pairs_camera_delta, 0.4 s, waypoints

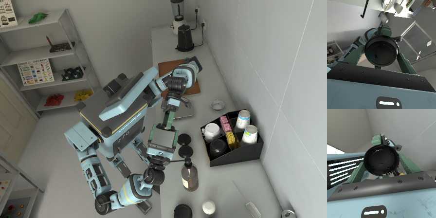R 9 93 990, 24 -95 20, 95 27 15, 95. L 13 80 993, -24 95 -20, 19 -16 -97, 95. Base. Camera 1165, -15 -71 -69

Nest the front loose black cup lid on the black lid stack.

R: position x=+0 y=+1 z=-1 rotation rx=+0.2 ry=+0.1 rz=-0.1 grip=+15 | L: position x=-1 y=+0 z=+1 rotation rx=-0.5 ry=-0.2 rz=-0.3 grip=-1 | base forward=+0 left=+0 turn_left=-0.1
